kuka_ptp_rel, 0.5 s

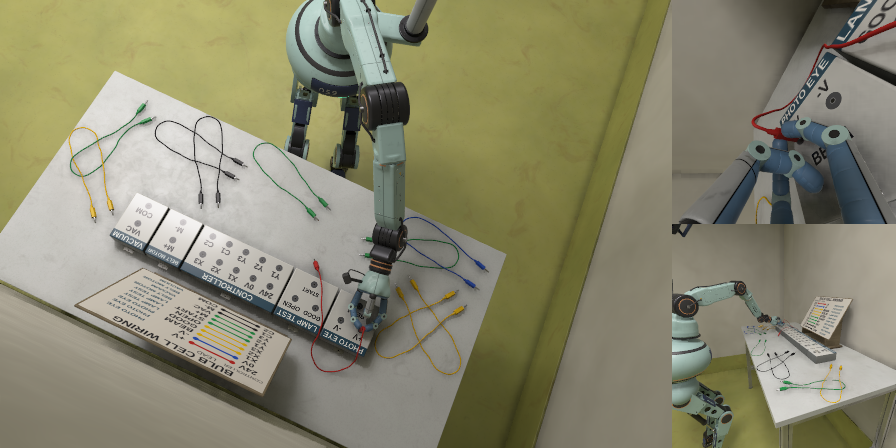R joints -17 62 72 -138 41 -23, 787 141 75, 94 -16 -32, -30 12 -95, 17, tips 0 28 99, 10 0 141, -11 1 141. Torso joints 269. Base. Camera 990 -76 1531, -31 8 -95, -10 99 11

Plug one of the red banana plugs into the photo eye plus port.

PTP_REL {A1 -0.01, A2 -0.09, A3 0.16, A4 -0.06, A5 0.08, A6 0.08}
GRIP(33.5)
SET_index({index_x 23.9, index_y 6.7, index_z 7.9})
SET_middle({middle_x -24.0, middle_y 8.0, middle_z 7.9})
